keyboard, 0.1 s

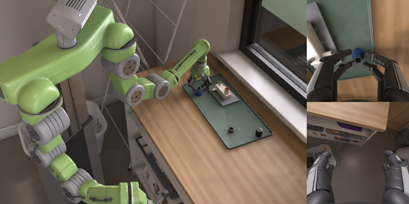R -7 1252 755, 41 90 14, 58 -14 -80, 126, tips 18 -74 147, 18 74 147, -18 74 147, -18 -74 147. L 188 1345 1594, 0 100 0, -99 0 -16, 31, tips 18 25 146, 18 -22 146, -18 -22 146, -18 22 147. Base. Camera 1391, -2 67 74, 100 4 0

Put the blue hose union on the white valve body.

L> f6 z2
